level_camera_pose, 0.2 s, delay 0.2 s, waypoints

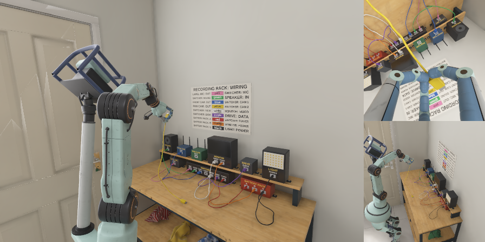R -95 159 1109, 37 70 60, -1 -65 76, 4, tips 0 1 132, 15 8 132, -11 6 132. Base. Camera 628, -1 15 99, 100 5 0
R476540527537570560499435576004t500500500i500500500m500500500 B500500500

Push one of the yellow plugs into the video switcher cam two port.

R478560537533579551506444583000t500502498i496498497m504498498 B500499500
